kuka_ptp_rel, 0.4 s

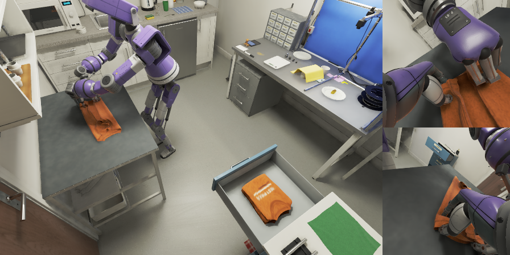R joints 39 39 -30 97 82 -74 -68, 401 -136 18, 0 12 -99, -2 99 12, 22, tips 14 22 125, 21 57 126, 4 61 125, -13 59 122. L joints 82 -2 -79 48 84 -55 -48, 508 -135 17, 0 9 -100, -2 100 9, 15, tips 15 -31 124, 21 -62 126, 4 -59 125, -12 -59 122. Torso joints 469. Base. Camera 535 1196 973, -41 -52 -75, -79 61 0

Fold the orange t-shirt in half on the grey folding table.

R: PTP_REL {A1 -0.17, A2 -0.59, A3 0.24, A4 -0.67, A5 0.99, A6 0.25, A7 -0.89}
R: GRIP(0.0)
R: SET_thumb({thumb_x 0.1, thumb_y 4.2, thumb_z 0.3})
R: SET_index({index_x 0.1, index_y -6.9, index_z -0.3})
R: SET_middle({middle_x 0.0, middle_y -4.9, middle_z 0.3})
R: SET_ring({ring_x 0.0, ring_y -6.2, ring_z 0.1})
L: PTP_REL {A1 1.72, A2 0.12, A3 -3.61, A4 0.18, A5 1.82, A6 0.47, A7 1.47}
L: GRIP(0.0)
L: SET_thumb({thumb_x 0.4, thumb_y -5.5, thumb_z -0.2})
L: SET_index({index_x 0.1, index_y 5.9, index_z 0.0})
L: SET_middle({middle_x 0.0, middle_y 6.1, middle_z 0.2})
L: SET_ring({ring_x 0.0, ring_y 6.2, ring_z 0.1})
